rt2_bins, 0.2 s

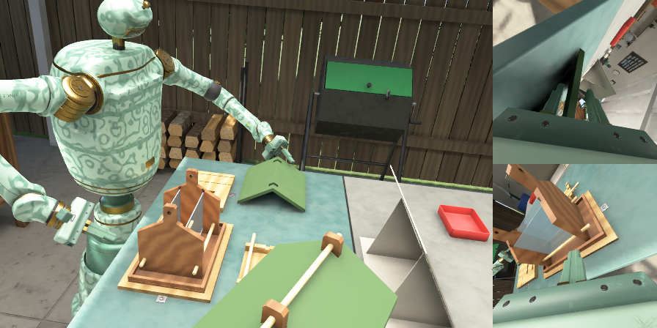R 266 -406 959, 74 40 -54, 7 -84 -54, 0. L 574 338 904, 72 -60 -35, 49 9 86, 40. Base. Camera 831 -1140 1608, -25 87 -43, 95 31 6

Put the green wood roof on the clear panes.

0 128 128 128 128 128 128 255 128 128 128 128 128 128 161 128 128 128
